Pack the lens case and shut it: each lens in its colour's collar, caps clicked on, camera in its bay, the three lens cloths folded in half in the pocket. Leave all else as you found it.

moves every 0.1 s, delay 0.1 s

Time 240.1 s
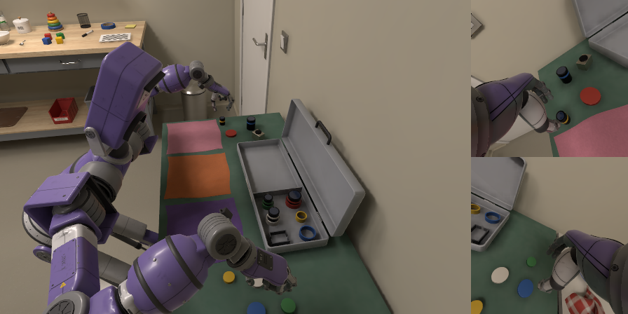C539 R518663335500600500600500490058t515510625i524584626m506583626r490541566e430635301 L484679561499600500403499475046t515484624i524423625m506422625r490460566e390651544

hold
hold
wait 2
L500509500
L500517500
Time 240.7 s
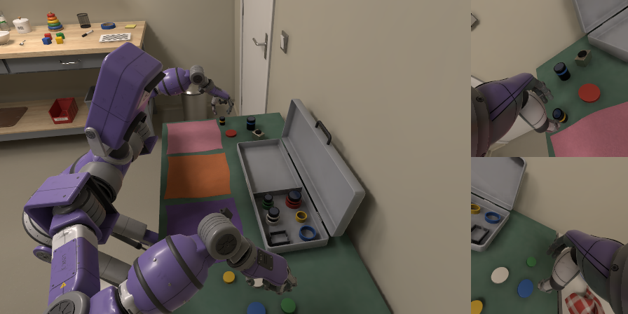C539 R518663335500600500600500490058t515510625i524584626m506583626r490541566e430635301 L484683561500600500403500475046t515484624i524423625m506422625r490460566e389651544

L499522501
L499520501
L499513500
L500505500
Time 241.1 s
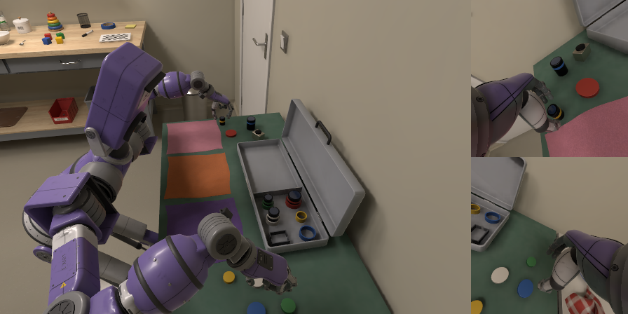C539 R518663335500600500600500490058t515510625i524584626m506583626r490541566e430635301 L484691561500600500403500475046t515484624i524423625m506422625r490460566e387651543

hold
hold
Lt500498500i500503500m500502500
Lt500495500i500505500m500504500
Li500505500m500504500
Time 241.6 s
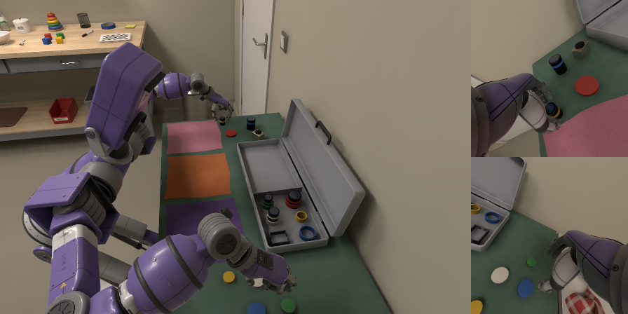C539 R518663335500600500600500490058t515510625i524584626m506583626r490541566e430635301 L484691561500600500403500475042t515482624i524425625m506424625r490460566e387651543

Lt500496500i500505500m500504500
Lt500497500i500505500m500504500
Lt500497500i500505500m500504500
Lt500497500i500505500m500504500
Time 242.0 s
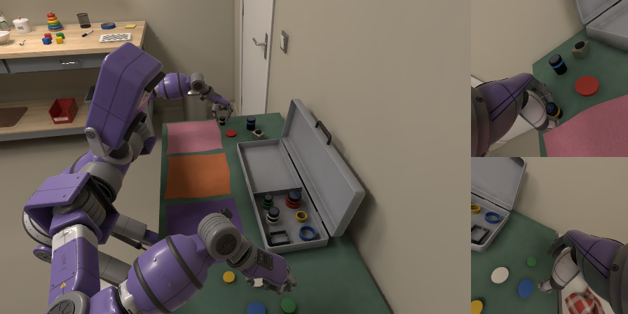C539 R518663335500600500600500490058t515510625i524584626m506583626r490541566e430635301 L484691561500600500403500475032t515478624i524431625m506429625r490460566e387651543

Lt500497500i500505500m500504500
Lt500497500i500505500m500504500
Lt499496500i500505500m500504500
Lt499501500i500500499m500504500
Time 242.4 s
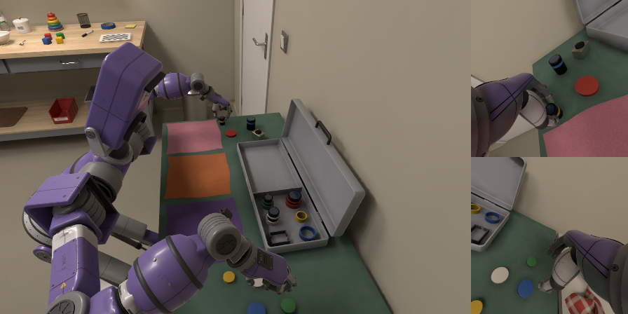C539 R518663335500600500600500490058t515510625i524584626m506583626r490541566e430635301 L484691561500600500403500475025t515475624i524436626m506434625r490460566e387651543

Li500499499m500504500
Lm500504500
Lt501495500i499502500m500501500
Lt501488498i499506499m500503498r500500497
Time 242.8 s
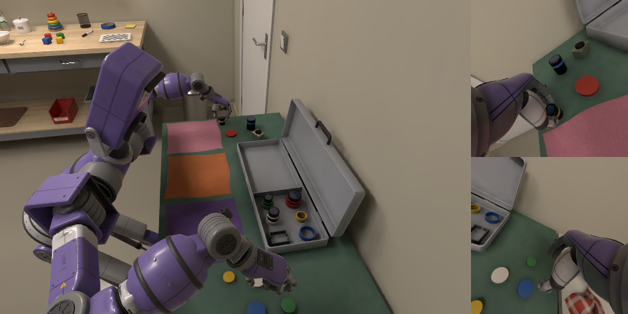C539 R518663335500600500600500490058t515510625i524584626m506583626r490541566e430635301 L484691561500600500403500475024t515476624i524435625m506438625r490460566e387651543

Li499505499
Lt501489497i499506498m500505497r500500497
Lt501487497i499507498m500506498r500500497
Lm500506498r500500497
